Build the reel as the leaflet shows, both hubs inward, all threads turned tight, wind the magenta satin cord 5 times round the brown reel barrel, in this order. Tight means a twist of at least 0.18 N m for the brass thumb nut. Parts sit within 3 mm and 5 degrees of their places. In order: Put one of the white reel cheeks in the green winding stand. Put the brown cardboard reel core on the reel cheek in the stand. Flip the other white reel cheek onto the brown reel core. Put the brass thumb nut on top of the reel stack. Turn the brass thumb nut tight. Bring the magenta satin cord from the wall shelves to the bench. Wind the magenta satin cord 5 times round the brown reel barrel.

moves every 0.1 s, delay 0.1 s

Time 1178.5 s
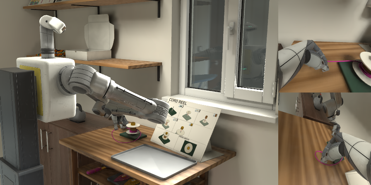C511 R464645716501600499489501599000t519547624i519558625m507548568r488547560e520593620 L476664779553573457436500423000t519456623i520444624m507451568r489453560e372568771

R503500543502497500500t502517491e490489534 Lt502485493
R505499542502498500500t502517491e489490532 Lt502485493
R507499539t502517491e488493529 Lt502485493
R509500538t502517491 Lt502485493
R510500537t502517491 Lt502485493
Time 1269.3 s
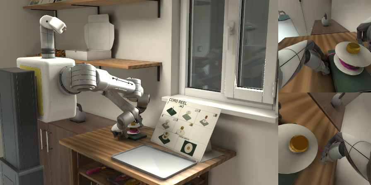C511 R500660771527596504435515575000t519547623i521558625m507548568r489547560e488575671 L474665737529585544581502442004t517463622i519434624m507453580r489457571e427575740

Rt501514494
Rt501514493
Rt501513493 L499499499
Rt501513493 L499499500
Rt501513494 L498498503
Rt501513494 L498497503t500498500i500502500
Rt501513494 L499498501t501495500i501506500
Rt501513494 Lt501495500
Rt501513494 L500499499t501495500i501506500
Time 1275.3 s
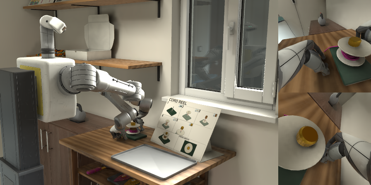C511 R501665769522597506438509578000t519547623i521558625m507548568r489547560e489578670 L473666732531587539575503434007t517466622i518432623m507453577r489457571e427575740

Rt501513494 Li500501500m500500502
Rt501513494 Lm500500502
Rt501513494
Rt501513494
Rt501513494
Rt501511495i501488493r500499501
Rt500502497i500496496m500499505r500498505
Rt499492499i499505499m500501508r500497509
Rt499490500i499509500m500499510r500499507
Rt498490500i498509500r500499506
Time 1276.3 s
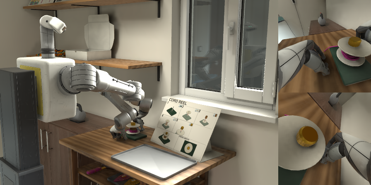C511 R501665769522597506438509578000t519544622i520558623m507548573r489545565e489578670 L473666732531587539575503434006t517466622i518433623m507453580r489457571e427575740

Rt499495500i499504500m499499504
hold
Rm500500501
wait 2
Rt499496500i499504500
Rt499493500i499507500
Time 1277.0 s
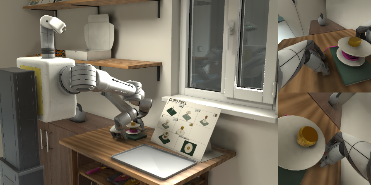C511 R501665769522597506438509578005t517535622i518566623m507547580r489544571e489578670 L473666732531587539575503434006t517466622i518433623m507453580r489457571e427575740

hold
hold
Rt500498500
hold
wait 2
R499491497 L500494498t500502500i500498500
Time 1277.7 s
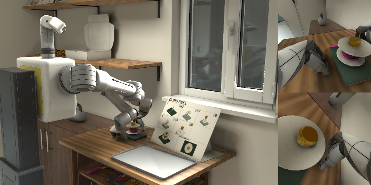C511 R501665769522597506438509578016t516527622i517573623m507547580r489544571e489578670 L473666732531587539575503434006t517466622i518433623m507453580r489457571e427575740

R499484497 L500489497
R500481497 L500486496
R500481497t500498500i500502500 L499487497t500502500i500498500
R500478496t500497500i500503500 L498488497499501500500t499505500i499495500
R501473494 L495488498499503501500t499508500i499492500e502485503
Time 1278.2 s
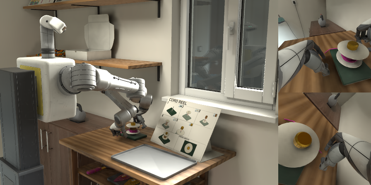C511 R502659769522597506438509578017t516527622i517574624m507547580r489544571e494573668 L473661731531587539575503434010t517468622i518431624m507453580r489457571e428572741

R502469493500499499500 L491486498498507501500t499508500i499492500e502476505
R503467490t500498500i500502500 L488485498498510501500i499495500e497475510
R502467485t499497500i499504500 L484483497497512502500
R501469479501501501500t500499500i500502500e524473481 L481482498496514502500
R500473472501501502500t499496500i499504500e526473474 L477482497497514502500t499504500i499496500
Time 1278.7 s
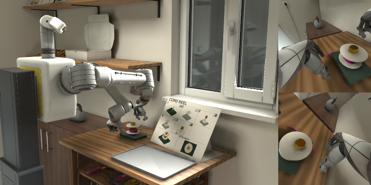C511 R503643765523597506438510578023t515523622i517578624m507547580r489544571e506560661 L468654730535589531565501424024t515477622i517421624m507453580r489457571e426560745

R497477466501501502500t499495501i499504501e526475470 L473484496499514502500t499505501i499495501
R493482460501501502500 L470486496499515503500
R489486456501501502500 L469487496499515503500
R486490454501501503500i500501500 L470488496499513502500
R486492456501501503500 L473490496500511501500
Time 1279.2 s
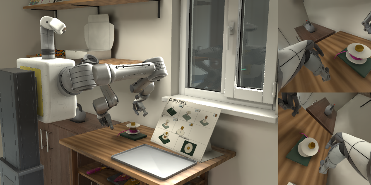C511 R501631744521597509439506579031t514518623i516583625m507547580r489544571e522543640 L452646727539591516538500408031t514482623i516416625m507453580r489457571e417547754

R488495465500501502500e513495473 L480493497500508501500
R491497475500501502500e508497482 L487495498500506501500
R495499487
L497499500
hold
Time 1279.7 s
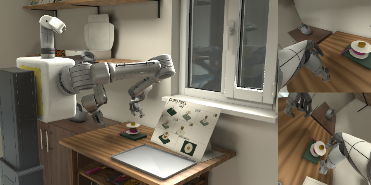C511 R497629730518598510441503580031t514518623i516584624m507547580r489544571e527541630 L444643726539591511527500404031t514482623i516416625m507453580r489457571e415544756

hold
hold
hold
R499500499
R499501501
R499501501
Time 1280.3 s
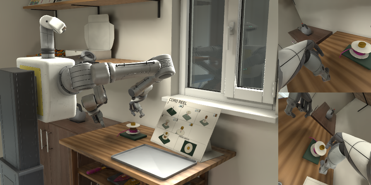C511 R497630731518598510440503580031t514518623i516584624m507547580r489544571e527541631 L444643726539591511527500404031t514482623i516416625m507453580r489457571e415544756

hold
hold
hold
hold
hold
